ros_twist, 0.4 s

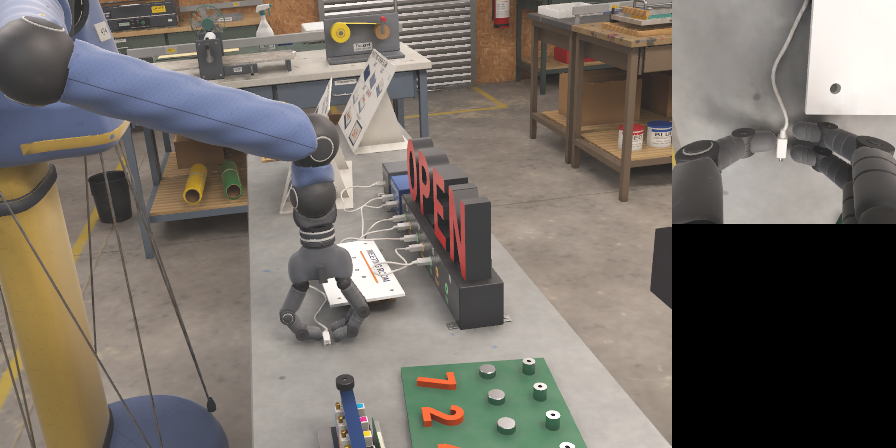R 565 -717 2, -1 -8 -100, 100 0 -1, 16, tips 0 -20 158, 15 19 158, -15 19 160. Base. Camera 496 -1861 673, 8 93 -37, 99 -12 -8

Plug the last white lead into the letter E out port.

twist: {linear: {x: 0.000, y: 0.001, z: 0.003}, angular: {x: 0.00, y: 0.00, z: 0.00}}
gripper: {position: 0.007}
thumb: {thumb_x: 0.000, thumb_y: 0.009, thumb_z: 0.001}
index: {index_x: 0.000, index_y: -0.009, index_z: -0.002}
middle: {middle_x: 0.000, middle_y: -0.017, middle_z: 0.000}
cmd_vel: {linear: {x: 0.000, y: 0.000}, angular: {z: 0.000}}
